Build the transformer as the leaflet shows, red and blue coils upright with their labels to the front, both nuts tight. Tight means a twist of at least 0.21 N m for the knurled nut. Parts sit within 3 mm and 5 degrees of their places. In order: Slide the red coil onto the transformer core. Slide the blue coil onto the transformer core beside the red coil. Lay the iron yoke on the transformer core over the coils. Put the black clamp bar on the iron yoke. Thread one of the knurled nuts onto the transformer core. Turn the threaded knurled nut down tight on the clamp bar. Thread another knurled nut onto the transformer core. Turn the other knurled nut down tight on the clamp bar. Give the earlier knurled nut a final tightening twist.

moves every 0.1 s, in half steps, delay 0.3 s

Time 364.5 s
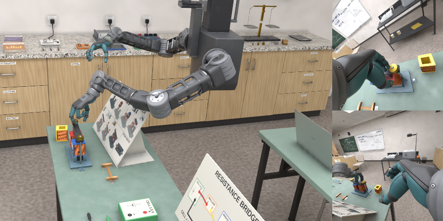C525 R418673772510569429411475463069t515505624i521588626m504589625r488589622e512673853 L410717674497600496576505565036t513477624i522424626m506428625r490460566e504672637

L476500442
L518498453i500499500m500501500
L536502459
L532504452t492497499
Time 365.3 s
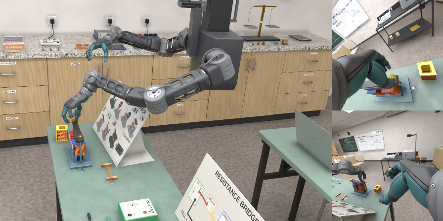C525 R417672774510569429411475463069t515505624i521588626m504589625r488589622e512673853 L403716672496600499577504564040t528484625i524428625m506428625r490460566e502670638

L479498525t500500501
L491498506t503502501
hold
Lt502501500
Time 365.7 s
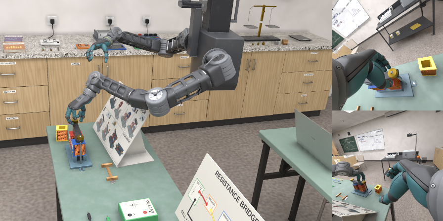C525 R418673773510569429411475463069t515505624i521588626m504589625r488589622e512673853 L406718674497600498577504564033t511476624i524428625m506428625r490460566e503671639

L499500502t501494500i500504500m500505500
Lt501494500
Li500504500m500505500
Lt500501500i500504500m500505500
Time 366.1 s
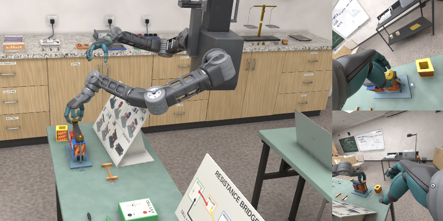C525 R418673773510569429411475463069t515505624i521588626m504589625r488589622e512673853 L405718675497600497577504564035t514478625i524428625m506428625r490460566e502671640

Lt500501500i500504500m500505500
Li500504500m500501500
Li500505500
Li500505500
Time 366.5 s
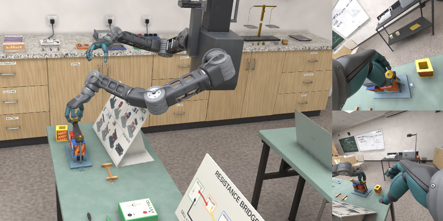C525 R418672773510569429411475463069t515505624i521588626m504589625r488589622e512673853 L405718675497600497577504564026t515475625i524433625m506434625r490460566e502671640

Lt500491498i499503499m500505498
Lt502478494i498508497m500511496r500500497
Lt503467488i497514495m499516494
Li498514495m499514494r500500497
L500500500500504500500t502474491i498513496m499513495r500500497
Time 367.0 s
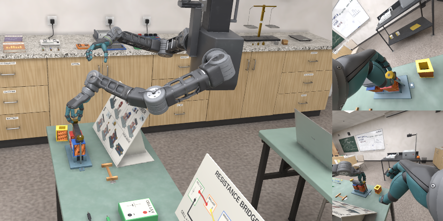C525 R417672773510569429411475463069t515505624i521588626m504589625r488589622e512673853 L405718675497600497577504564023t515475625i524437626m506436625r490460566e502671640

L500502500500522500500r500500497
L500502500500544500500
L500502500500556500500t502470489i497515495m500514494r500500497e520496452
L499502502500558500500t500467486i497517493m500514493
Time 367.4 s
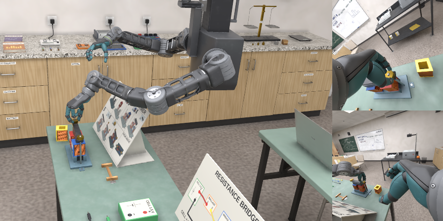C525 R418672773510569429411475463069t515505624i521588626m504589625r488589622e512673853 L405718675497600497578504562021t516473624i524437625m506437625r490460562e502671640

L499502502500556500500t499464484i497519492m500515492r500499497
L500502502502556500500
L500502502502558500500m500515493
L501502504502558500500t496464485r500499499
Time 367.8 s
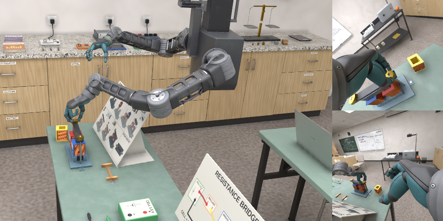C525 R418672773510569429411475463069t515505624i521588626m504589625r488589622e512673853 L405718675496600498596504528020t519473624i523436625m505438625r490460559e506670632

L501502504500556500500
L501500504500554500500t492465485r500499499e503486485
L499500504502536500500
Lt491466485r500499499
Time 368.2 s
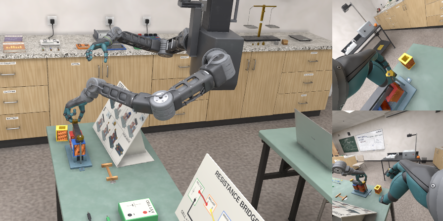C525 R417672773510569429411475463069t515505624i521588626m504589625r488589622e512673853 L405718675496600500599504488019t522472624i523436625m505439624r490458557e509669625

hold
Lt490466484
Lt496474490i499516494m501510495
Lt496491498i500505499m500504499
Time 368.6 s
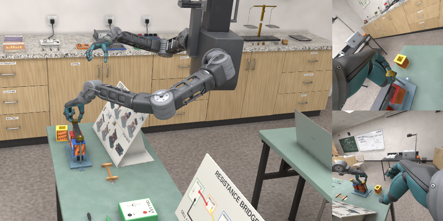C525 R418673773510569429411475463069t515505624i521588626m504589625r488589622e512673853 L405718674496600500595504469019t522471624i523435625m505440624r490457556e509668623

Lt500501500i500499500m500499500
L501500506t500503500i499496500m500496500
Lt500504500i499495500m500494500
Lt496507500i500491500m501489500r500502505
Lt494506500i501495500m501489500r500503506
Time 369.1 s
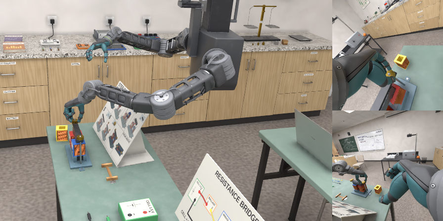C525 R417672773510569429411475463069t515505624i521588626m504589625r488589622e512673853 L405718674496600501595504469021t523473624i523435625m504440625r490457555e509668623

Lt494503500m501493500r500503507
Lm501499500r500501506
Lt498499500
hold
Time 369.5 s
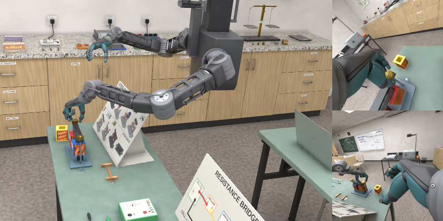C525 R418672773510569429411475463069t515505624i521588626m504589625r488589622e512673853 L405718675496600501595504468037t519479624i523427625m505428625r490459559e509668624

Lm500500501r500500501
Lr500500501
L500500500500496500500
L500500500500480500500
L500500500498462500500
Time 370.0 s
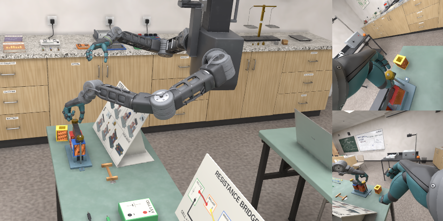C525 R418672773510569429411475463069t515505624i521588626m504589625r488589622e512673853 L405718675496600501595504468037t515479624i524427625m506427625r490460565e509668623

L500500500498452500500
L500500500500454500500
L500500500500470500500
hold
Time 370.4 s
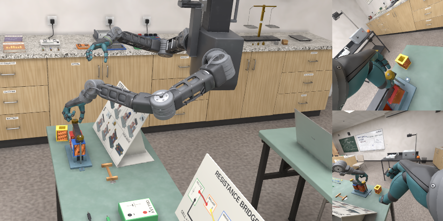C525 R418672773510569429411475463069t515505624i521588626m504589625r488589622e512673853 L405718675496600500598504482037t515479624i524427625m506427626r490460566e509668624

L500500500
hold
hold
Lt500495500i500505500m500506500
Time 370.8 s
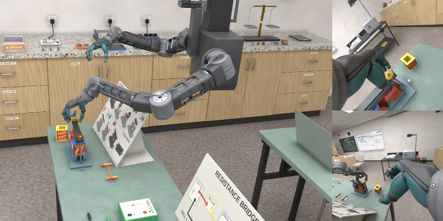C525 R418672773510569429411475463069t515505624i521588626m504589625r488589622e512673853 L405718675496600499600504504037t515479624i524427625m506427626r490460566e508669626

hold
Li500505500m500506500
Lt500496500i500505500m500506500
Lt500501500i500505500m500506500
Li500505500m500506500
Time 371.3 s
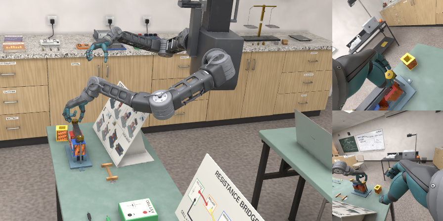C525 R418672773510569429411475463069t515505624i521588626m504589625r488589622e512673853 L405718675496600499600504504029t515476624i524431625m506432626r490460566e508669626

Lt500499500i500501500m500502499
Lt501483496i499506498m500507496r500500499
Lt503470490i498513495m499513493r500500497
Lt504462484i497518493m499518491
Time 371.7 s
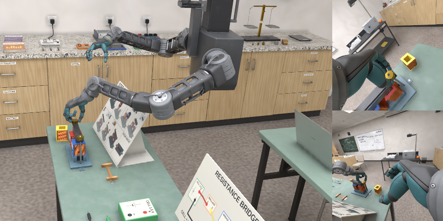C525 R417672773510569429411475463069t515505624i521588626m504589625r488589622e512673853 L405718675496600499600504504025t515477624i524436626m506437626r490460566e508669626

L500500500500510500500t504464485r500500497
L500500500500530500500i497518493m500519491r500500497
L498500500500546500500
L500500502500550500500r500500497
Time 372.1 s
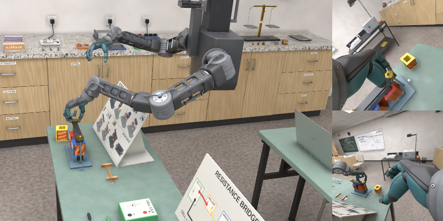C525 R418672773510569429411475463069t515505624i521588626m504589625r488589622e512673853 L405718675496600499600504503020t514472624i524437625m505437625r490460563e508669626

L501500504500550500500e500486490
L501500506502552500500t498465485i497519493m499516492r500499497
L504498507502552500500
L504498507502552500500t492466485m500514493r500499498
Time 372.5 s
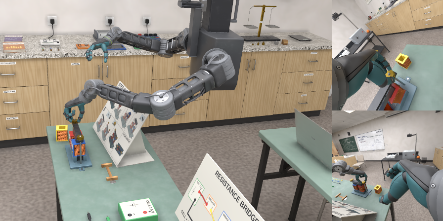C525 R417672773510569429411475463069t515505624i521588626m504589625r488589622e512673853 L405718674496600499596503473019t521472624i524436625m506439625r490460560e509668624

L504498507502542500500t490467486i497521492r500499498
L504498507502524500500
Lt488467486r500499499
hold
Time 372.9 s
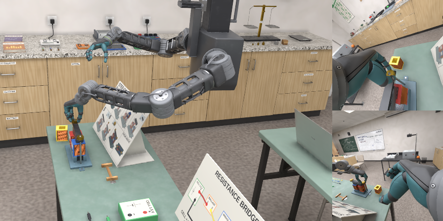C525 R417672773510569429411475463069t515505624i521588626m504589625r488589622e512673853 L405718674497600501581503441018t525470623i523435625m504440625r490459557e508667624

Lt487467485r500499500
Lt495483495i500512497m501507497
Lt501500500i500500501m500501500r500501500
Lt500502500i500498500m500498500r500501500
Lt499504500i499496500m500496500
Lt496508500i500491499m500488500r500501502
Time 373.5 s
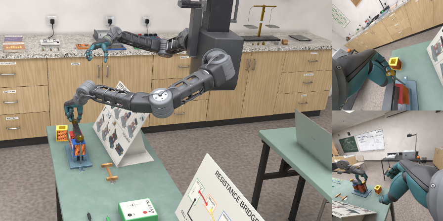C525 R417672773510569429411475463069t515505624i521588626m504589625r488589622e512673853 L405718674496600501577504437018t525470624i523434626m505440625r490457556e507667625

Lt492509500i500493499m501487499r500501505
Lt492505500i501497499m502490499r500500507
Li501501500m502497500r500501506
L500502500t497499500r500501505
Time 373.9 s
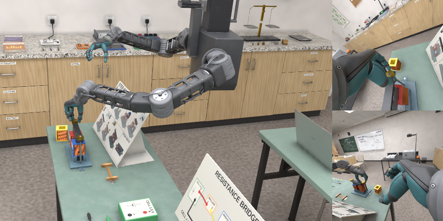C525 R418672773510569429411475463069t515505624i521588626m504589625r488589622e512673853 L405718675497600502577504436028t525475624i523430626m504435625r490458556e507667625

Lm500502501
Lt498499500r500500502
hold
hold
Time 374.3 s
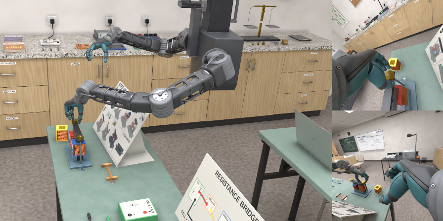C525 R418672773510569429411475463069t515505624i521588626m504589625r488589622e512673853 L405718675497600502577504436039t517480624i524427625m506426625r490460564e507667625

L500500498500472500500
L500498498498446500500
L500498498498434500500
L498498500500432502500
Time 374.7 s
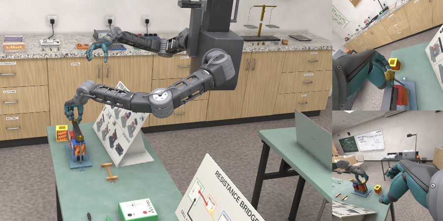C525 R418672773510569429411475463069t515505624i521588626m504589625r488589622e512673853 L405718675497600502578503437037t515479624i524427625m506427626r490460566e507667625

L498500500500430502500
L500500502500436500500
L500500500500458500500
hold
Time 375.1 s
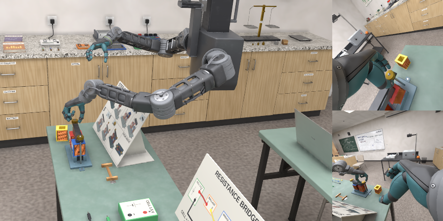C525 R417672773510569429411475463069t515505624i521588626m504589625r488589622e512673853 L405718675496600500598504480037t515479624i524427625m506427626r490460566e509667623

hold
hold
hold
Lt500496501i500505500m500505500
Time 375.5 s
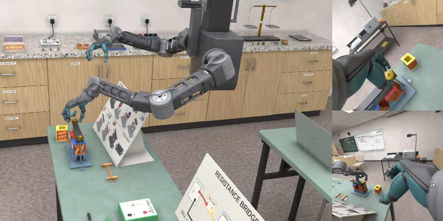C525 R417672773510569429411475463069t515505624i521588626m504589625r488589622e512673853 L405718675496600499600504505037t515479624i524427625m506427626r490460566e508669626

hold
Lt500496500i500505500m500506500
Lt500495500i500505500m500506500
Lt500499500i500505500m500506500
Li500505500m500506500
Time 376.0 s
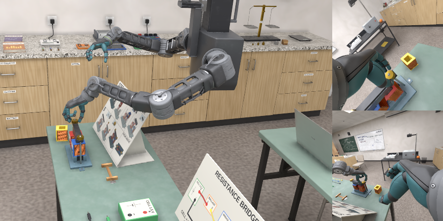C525 R418672773510569429411475463069t515505624i521588626m504589625r488589622e512673853 L405718675496600499600504504030t515476625i524431625m506432626r490460566e508669626

Lt500498500i500501500m500501500
Lt501483496i499506498m500506497r500500499
Lt503469489i498513495m499512493r500500497
Lt505460483i497518493m499518491
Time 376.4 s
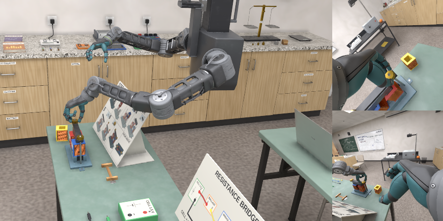C525 R417672773510569429411475463069t515505624i521588626m504589625r488589622e512673853 L405718675496600499600504504025t515476625i524436626m506437626r490460566e508669626

L499498502500504500500t504462483i497518493r500500497
L499498502500520500500i497519493r500500497
L499498502502540500500e505488485
L499498504502550500500m500517492r500500497
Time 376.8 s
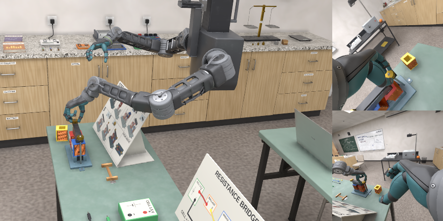C525 R418673773510569429411475463069t515505624i521588626m504589625r488589622e512673853 L405718675496600499600504504020t515472624i524436625m505438625r490460563e508669626

L499498506502552500500
L500498508502552500500t500464484i497521492r500499497
L500498510502552501500
L503498512502552501500t495464484i498523491m501513493r500499498
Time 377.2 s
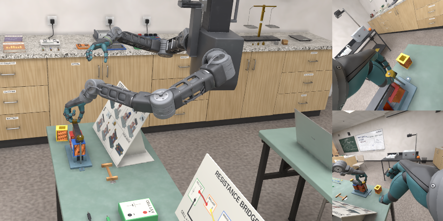C525 R418673773510569429411475463069t515505624i521588626m504589625r488589622e512673853 L405718674497600500597503477019t519472624i524435626m505439625r490460560e509667623

L503498514502550500500
L503498514502534500500t490465484i497524491m501511494r500499499
hold
Lt487465484r500499499
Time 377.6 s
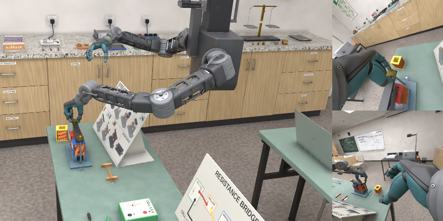C525 R417672773510569429411475463069t515505624i521588626m504589625r488589622e512673853 L404718673496600501583504445017t525470624i525433626m505442624r490459557e508666624

hold
Lt493473490i498519494m500508496
Lt495491498i499506499m500503499
L506498515t500501500i500499500m500499500r500500501
Lt500503500i500497500m501496500
Lt500504500i500494500m501495500
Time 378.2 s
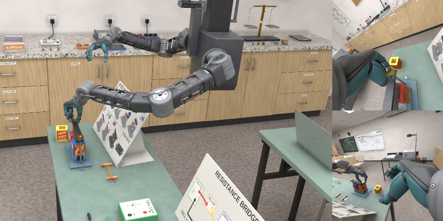C525 R417672773510569429411475463069t515505624i521588626m504589625r488589622e512673853 L404718673496600501578504437017t525470624i524433626m505443624r490458556e507666625

Lt496508500i500492500m501487500r500502504
Lt492508500i500496500m501486500r500502506
Lt492504500i500499499m501490500r500502506
Lt494500500m501497500r500500505
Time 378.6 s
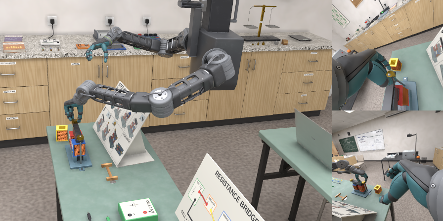C525 R417672773510569429411475463069t515505624i521588626m504589625r488589622e512673853 L405718675496600502577504436027t525475624i524429626m505437625r490458557e507666625

Lm500501500r500500504
hold
hold
L500500500
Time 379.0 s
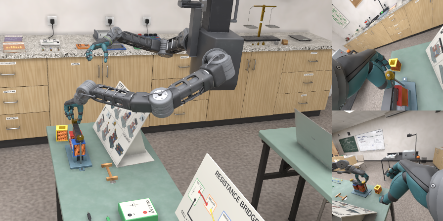C525 R418672773510569429411475463069t515505624i521588626m504589625r488589622e512673853 L405718675497600502577504436039t516480624i524427625m506426625r490460564e507667625

L500496500
L500478500500492500500
L501460496498482500500
L508464482498468500500e513480468
L514480464500456500500e523482458
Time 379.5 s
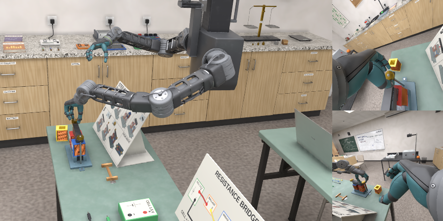C525 R418673773510569429411475463069t515505624i521588626m504589625r488589622e512673853 L405717675497600502577504437038t516480624i524427625m506427625r490460566e507666625

L518494455500450500500
L518496453500448500500
L516498455500448500500
L516500455500448500500
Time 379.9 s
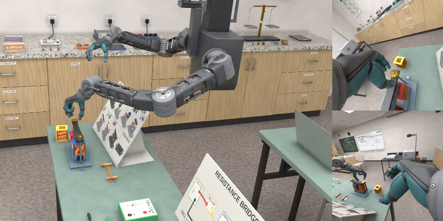C525 R418673773510569429411475463069t515505624i521588626m504589625r488589622e512673853 L407711670496600501591504458038t516480624i524427625m506427625r490460566e510663619

L518500453500448500500
L518500453500448500500
L516502453500448500500
L516502455500448500500
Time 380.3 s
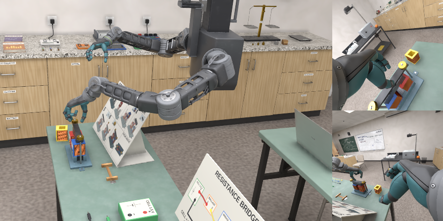C525 R418672773510569429411475463069t515505624i521588626m504589625r488589622e512673853 L410711660496600499600504494038t516480624i524427625m506427625r490460566e515663613

L518504455500448498500
L518504455500448498500e500498500
L516504453498448500500
L516504453498448500500
